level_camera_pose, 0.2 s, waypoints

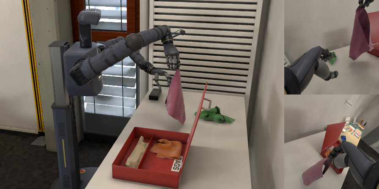R 196 559 1789, 19 98 -7, 16 -10 -98, 0, tips 13 48 120, 21 53 125, 4 54 124, -13 51 122, -28 52 110. L 148 764 2037, 25 76 -59, -86 46 22, 49, tips 14 -15 124, 21 -79 126, 4 -79 125, -12 -79 122, -28 -82 109. Base. Camera 1747, 0 38 93, 100 0 0
R549640697519598493516490402000t500500500i500500500m500500500r500500500l500500500 L537691759525576441414546522049t500500500i500500500m500500500r500500500l500500500 B500500500

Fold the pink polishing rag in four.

R550640697517598493498493400000t503509496i499491496m500498499 L536692758527576440412544517049t500499500i500501500m500501500
